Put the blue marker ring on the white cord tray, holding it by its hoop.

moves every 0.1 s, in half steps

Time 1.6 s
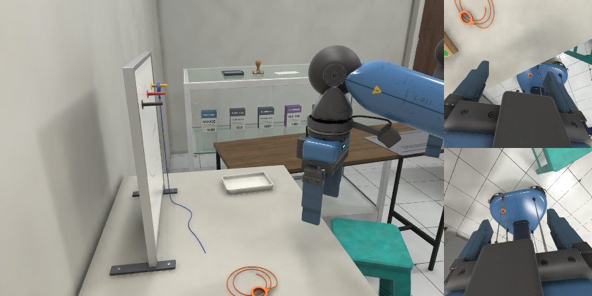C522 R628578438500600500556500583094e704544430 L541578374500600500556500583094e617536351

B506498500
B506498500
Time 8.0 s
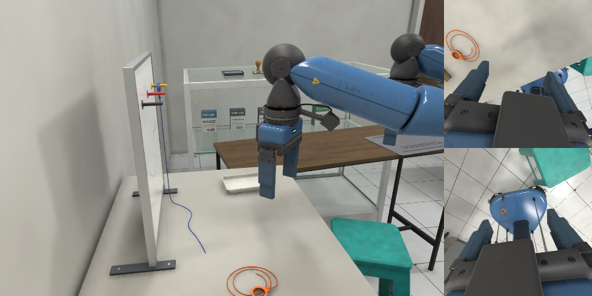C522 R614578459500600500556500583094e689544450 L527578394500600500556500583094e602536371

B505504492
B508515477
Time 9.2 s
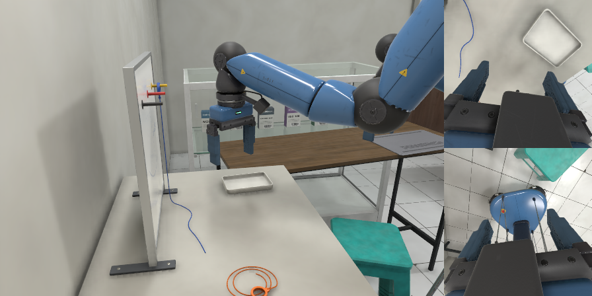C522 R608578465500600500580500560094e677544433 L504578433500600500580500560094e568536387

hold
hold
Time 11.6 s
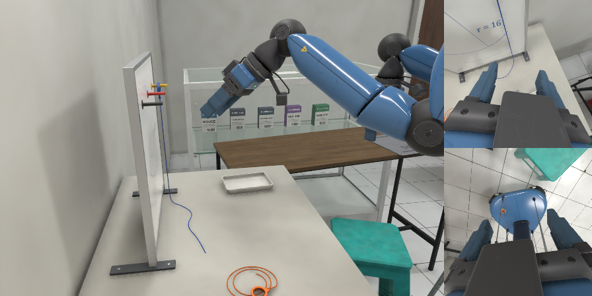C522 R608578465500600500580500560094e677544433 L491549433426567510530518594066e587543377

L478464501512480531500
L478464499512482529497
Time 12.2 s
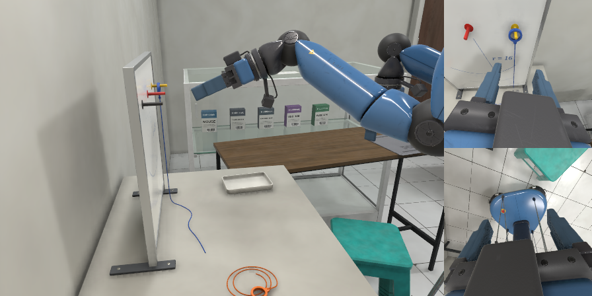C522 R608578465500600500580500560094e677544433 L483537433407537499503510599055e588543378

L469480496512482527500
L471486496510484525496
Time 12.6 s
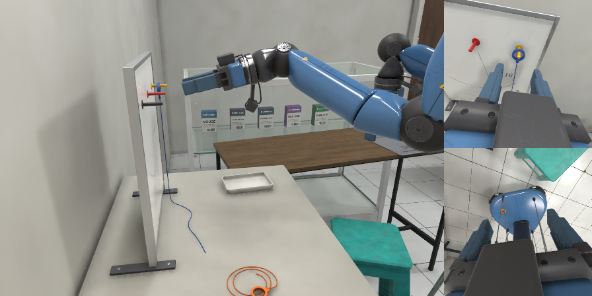C522 R608578465500600500580500560094e677544433 L477534432403520490490502600048e586542380

L490498497
hold
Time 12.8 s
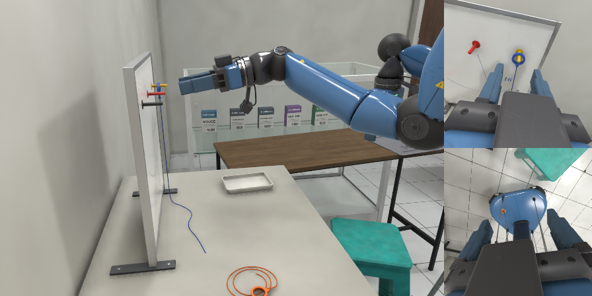C522 R608578465500600500580500560094e677544433 L475534432402517488488500599048e585542381

hold
hold
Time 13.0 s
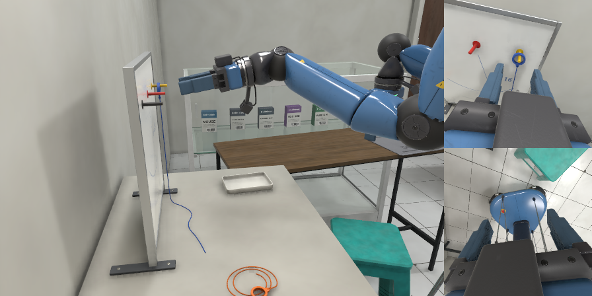C522 R608578465500600500580500560094e677544433 L475534432402517488488500599048e585542381

L482502499
L463506497
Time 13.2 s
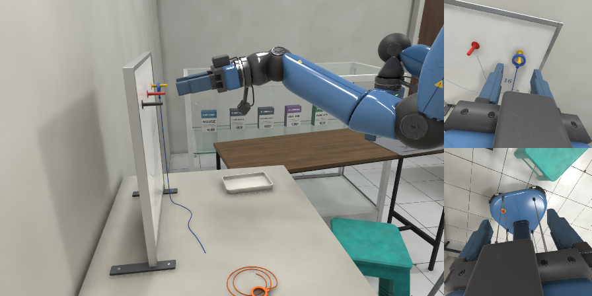C522 R609578465500600500580500560094e677544433 L474534432402517488488500599048e584542382

L455504496502500502500
L455504496
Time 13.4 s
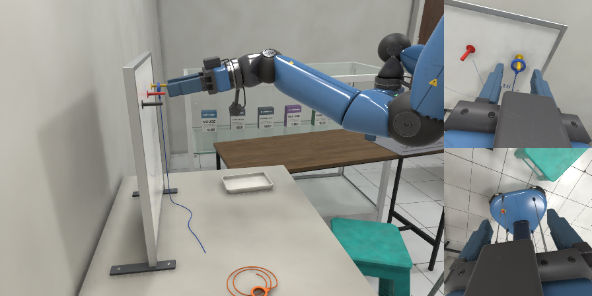C522 R608578465500600500580500560094e677544433 L467535431402516488488499599048e582541383

L463502495500500500500
L473498496
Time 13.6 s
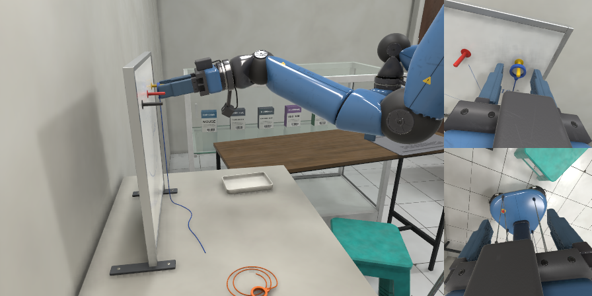C522 R608578465500600500580500560094e677544433 L463535431402517488488500599048e579540384

L486496498
hold
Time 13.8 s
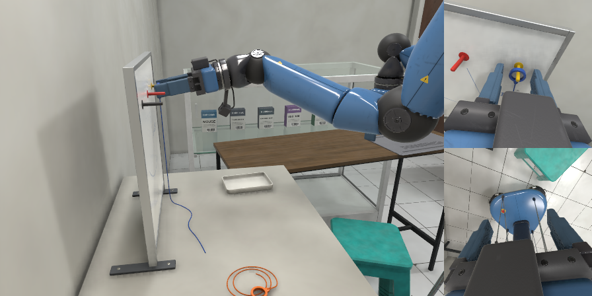C522 R608578465500600500580500560094e677544433 L462535430402516488488500599048e578539385

hold
L502500500500500500460
L500500500500500500460
L500500500500500500460
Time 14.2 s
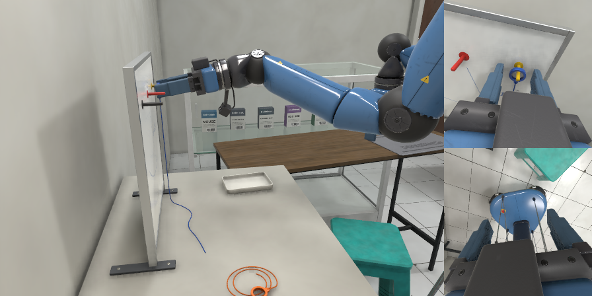C522 R608578465500600500580500560094e677544433 L462535431402516488488500599048e578539384

hold
L502500500500500500460
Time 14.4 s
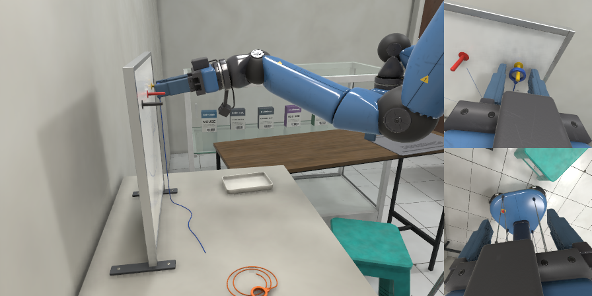C522 R608578465500600500580500560094e677544433 L462535431402517488488500599032e578539385

L502500500500500500468
hold
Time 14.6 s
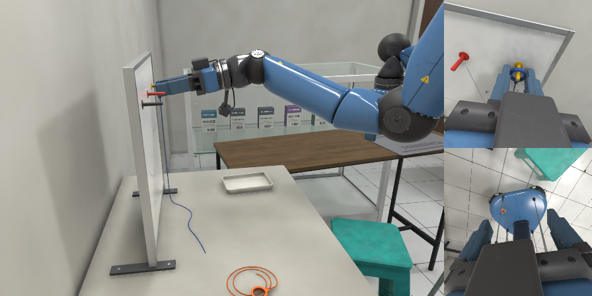C522 R608578465500600500580500560094e677544433 L463535431402516488488500599027e578539384

hold
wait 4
L516496502
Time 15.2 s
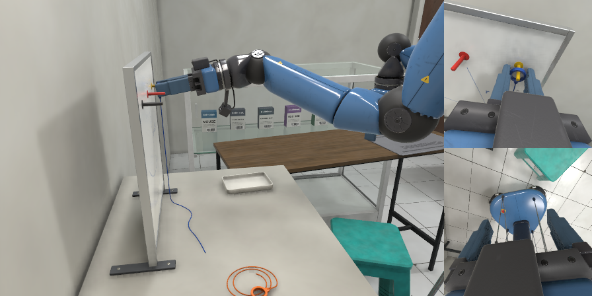C522 R608578465500600500580500560094e677544433 L463535431402516488488500599027e578539384

L535494503
L543496506499502496500
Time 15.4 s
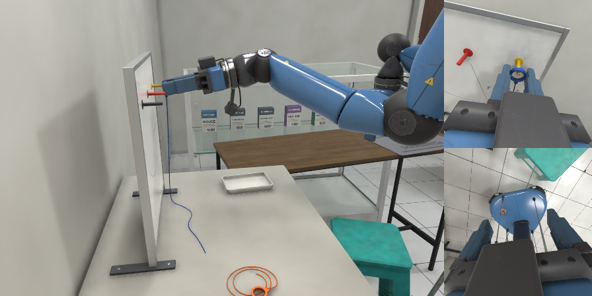C522 R608578465500600500580500560094e677544433 L467534431402517488488500599027e580540383

L547500506497504492500
L550510509496506484500
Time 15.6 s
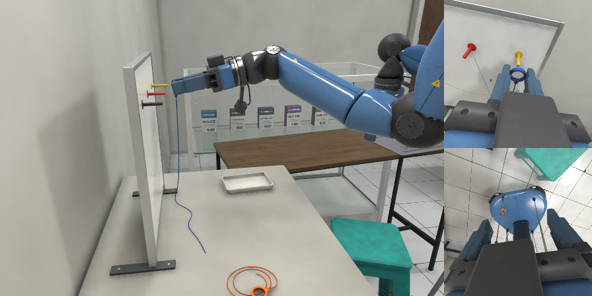C522 R608578465500600500580500560094e677544433 L473535432403521490490502599027e583541382

L553522515494510475500
L551530517494512471500
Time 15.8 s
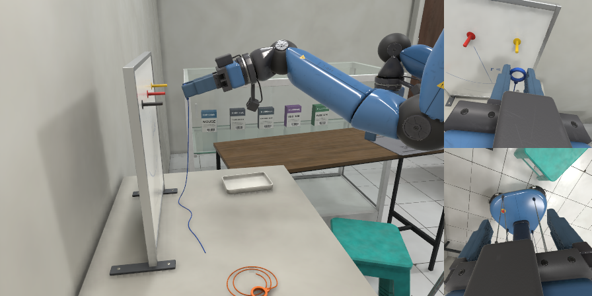C522 R608578465500600500580500560094e677544433 L479537434405531494495504600027e585542381

L549538519492512469500
L545544520491514467500
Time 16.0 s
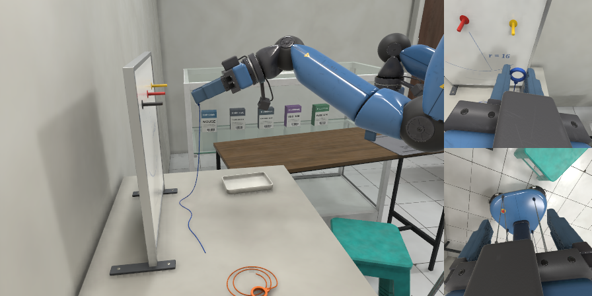C522 R608578465500600500580500560094e677544433 L484542436409542497500508600027e586542380

L543546520493514467500
L541546521494512469500
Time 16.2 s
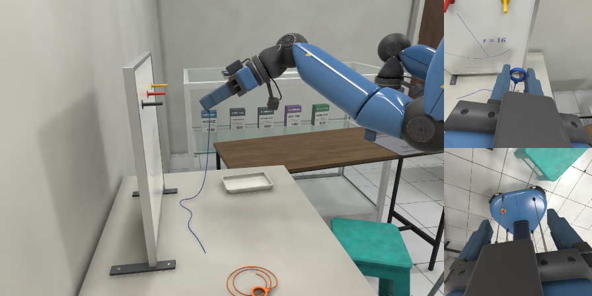C522 R608578465500600500580500560094e677544433 L488546438413550500505510599027e587542380

L541548521492514469500
L539550521491514467500
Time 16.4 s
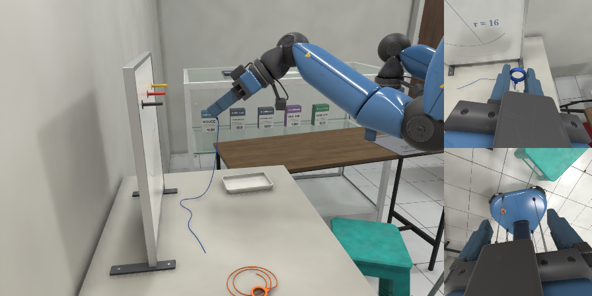C522 R608578465500600500580500560094e677544433 L493553440422562503513512598027e587542380

L537552519493512467500
L535552519493512467500
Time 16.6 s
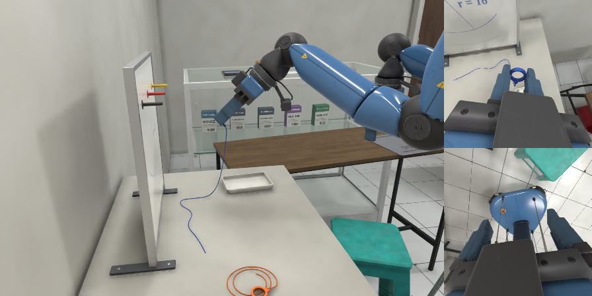C522 R608578465500600500580500560094e677544433 L496557442428570504518513598027e586542381

L533554520491514467500
L533556518491514467500
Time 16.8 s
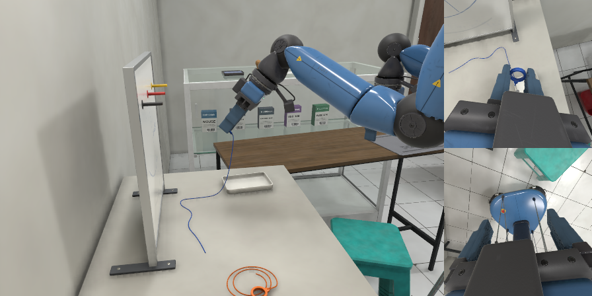C522 R608578465500600500580500560094e677544433 L501565445440580505526513596027e585541383

L530554516494514469500
L530556516494514469500
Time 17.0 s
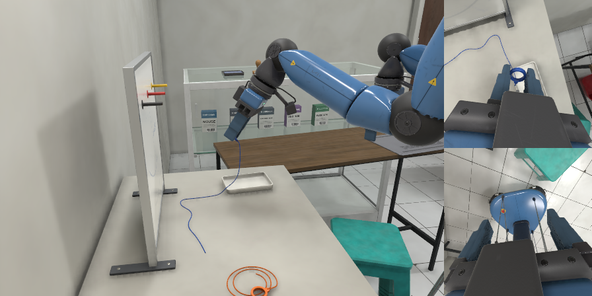C522 R608578465500600500580500560094e677544433 L503569446448585506531513594027e584541384

L528556516493512467500
L526558515491512467500
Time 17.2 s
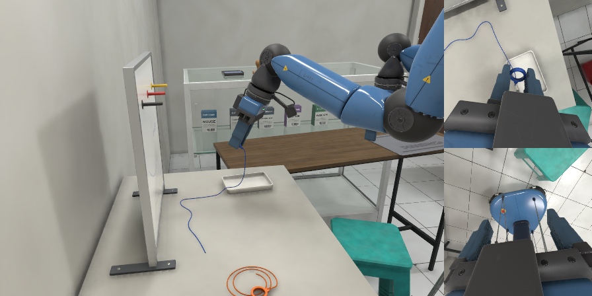C522 R608578465500600500580500560094e677544433 L507577449462593505538510592027e581540386

L524560515492514469500
L522560513494514469500
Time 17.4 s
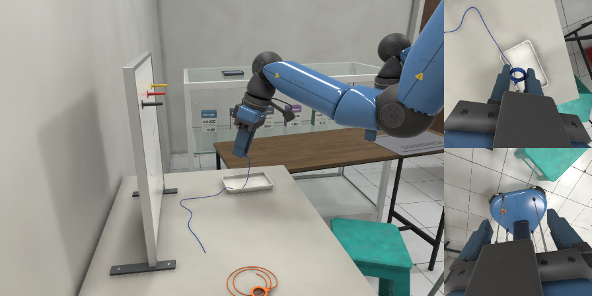C522 R608578465500600500580500560094e677544433 L510584450474596504545508589027e579539388

L520558511494512469500
L515556508494512471500
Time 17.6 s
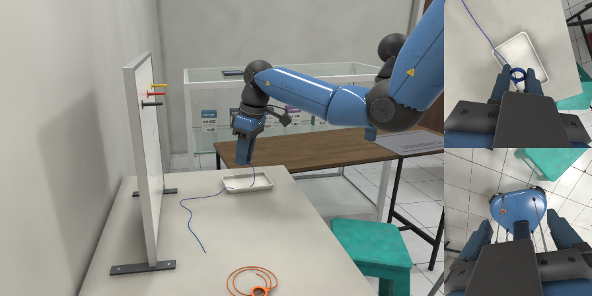C522 R608578465500600500580500560094e677544433 L512591451486599502549505587027e576537391

L511550505494510475500
L506542503495508480500
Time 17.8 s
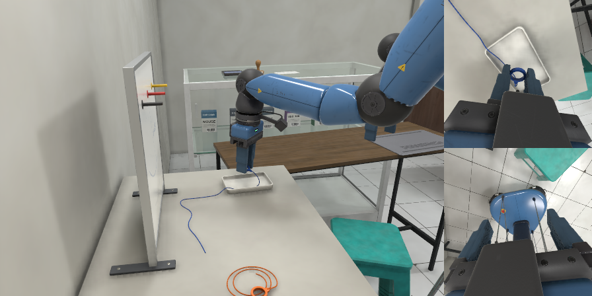C522 R608578465500600500580500560094e677544433 L513596452495600500553502585027e572535393

L502532502498506486500
L502516500499504492500
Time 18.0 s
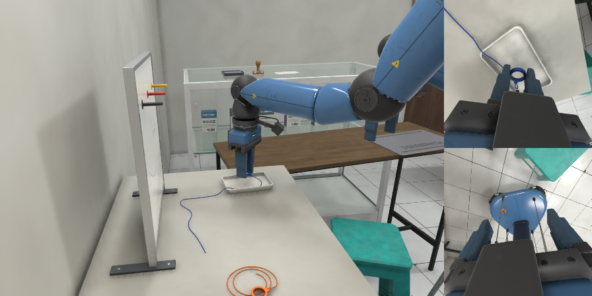C522 R608578465500600500580500560094e677544433 L513600452500600500555500584027e570533395

hold
hold
hold
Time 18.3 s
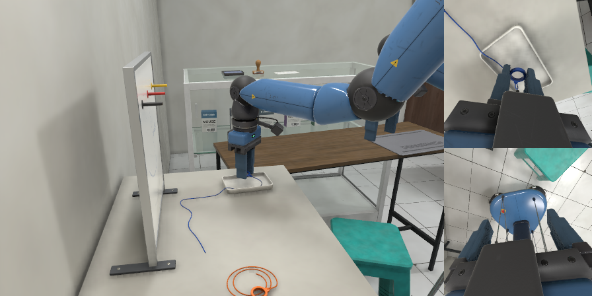C522 R608578465500600500580500560094e677544433 L513600452500600500555500583027e569533396

L500500500
L500506502
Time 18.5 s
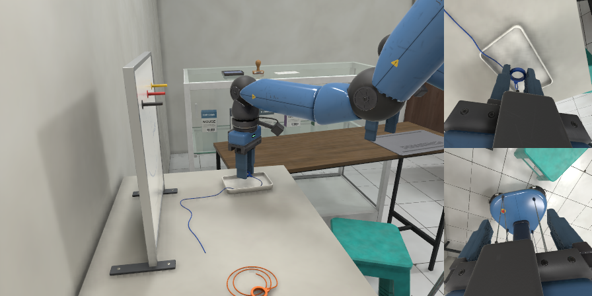C522 R608578465500600500580500560094e677544433 L513600452500600500555500583027e569533396

L500516502500498502500
L500524502
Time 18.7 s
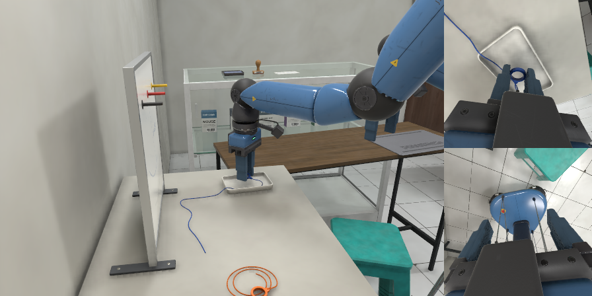C522 R608578465500600500580500560094e677544433 L513602452500600500554501584027e569533396

L502524500
L500520500502500500500
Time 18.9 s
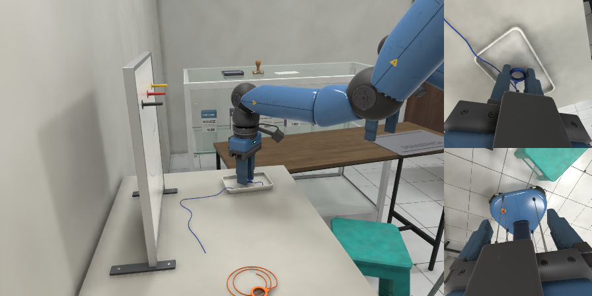C522 R608578465500600500580500560094e677544433 L514605452500600500554500584027e569533396

L500514500
L500508500
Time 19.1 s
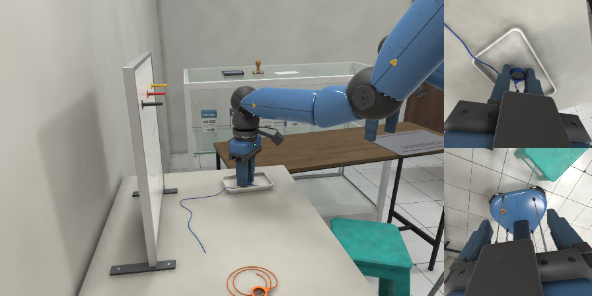C522 R608578465500600500580500560094e677544433 L513606452500600500554500584027e569533396

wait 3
L500500500500500500511
hold
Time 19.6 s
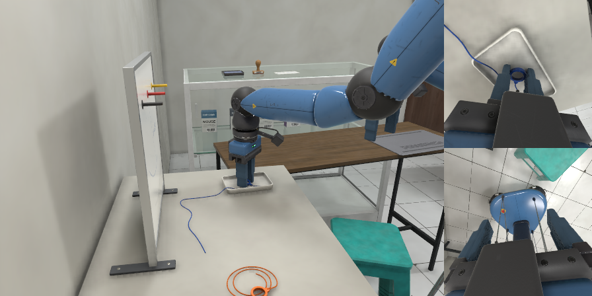C522 R608578465500600500580500560094e677544433 L513607452500600500554500584027e569533396

hold
hold
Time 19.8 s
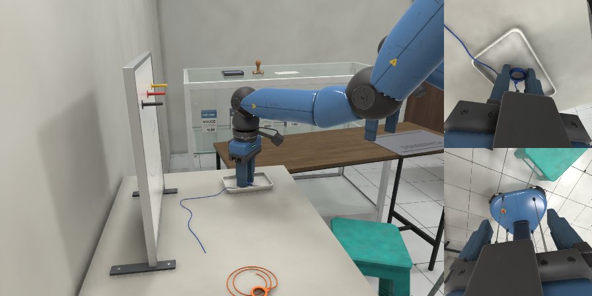C522 R608578465500600500580500560094e677544433 L513607452500600500554500584035e569532396

hold
hold
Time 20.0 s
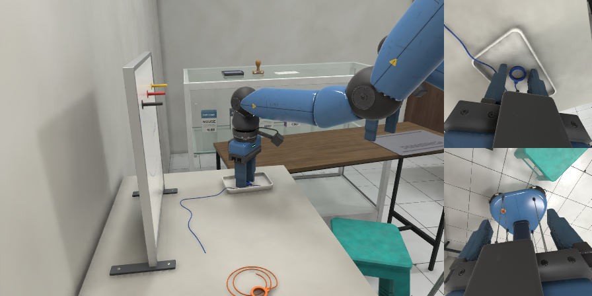C522 R608578465500600500580500560094e677544433 L513607452500600500554500584038e569532396

L500492500
L502478500
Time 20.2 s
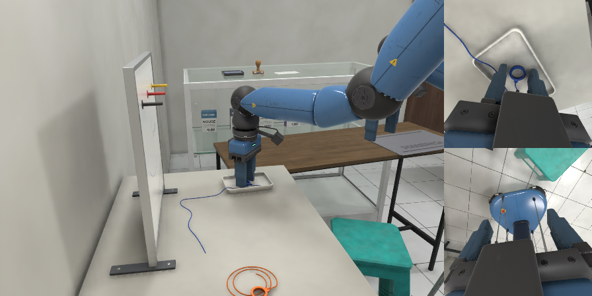C522 R608578465500600500580500560094e677544433 L513605452500600500554500584038e569533396

L502460500500500500522
L500444500
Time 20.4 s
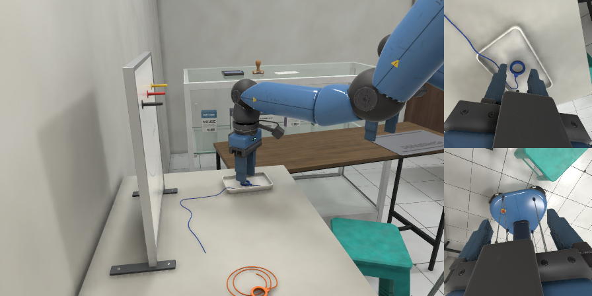C522 R608578465500600500580500560094e677544433 L513600452500600501554500584038e569533395

L500432500500500500540
L502426498498500500540
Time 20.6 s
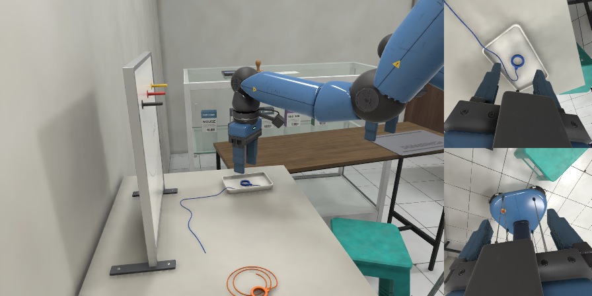C522 R608578465500600500580500560094e677544433 L513592452499600501554500584064e570533395

L502430500498500500538
L500442500
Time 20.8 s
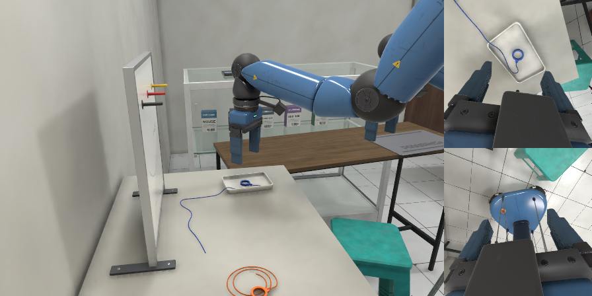C522 R608578465500600500580500560094e677544433 L514585452499600500554500584092e570533395

L500464500
L500484500
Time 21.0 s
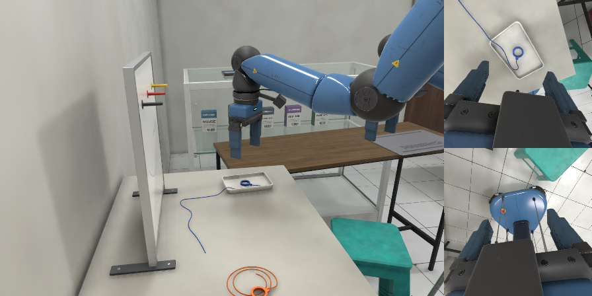C522 R608578465500600500580500560094e677544433 L514582452499600500554500584094e570533395

hold
hold
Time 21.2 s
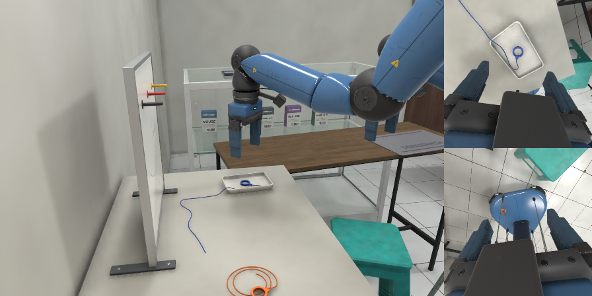C522 R608578465500600500580500560094e677544433 L514581452499600500554500584094e569533396

hold
hold
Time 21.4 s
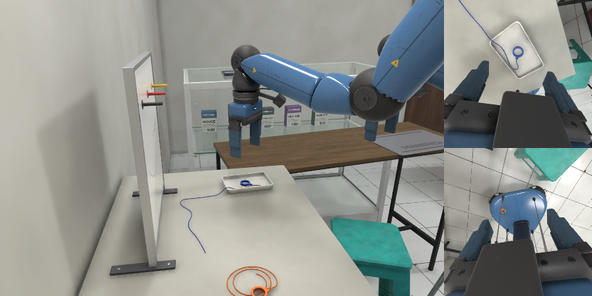C522 R608578465500600500580500560094e677544433 L514582452499600500554501584094e569533396

hold
hold
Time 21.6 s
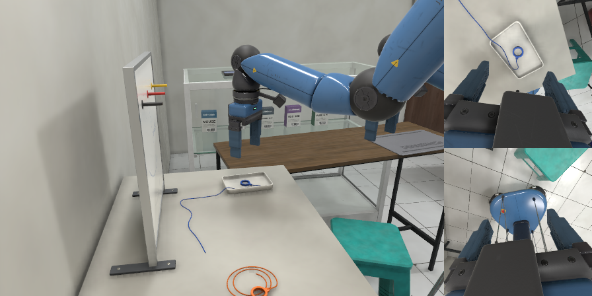C522 R608578465500600500580500560094e677544433 L514582452499600500554501584094e569533396

hold
hold
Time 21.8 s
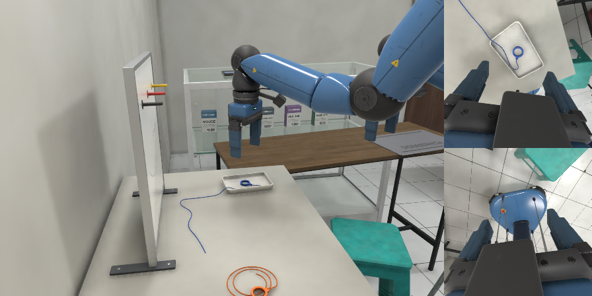C522 R608578465500600500580500560094e677544433 L514582452499600500554501584094e569533396

done
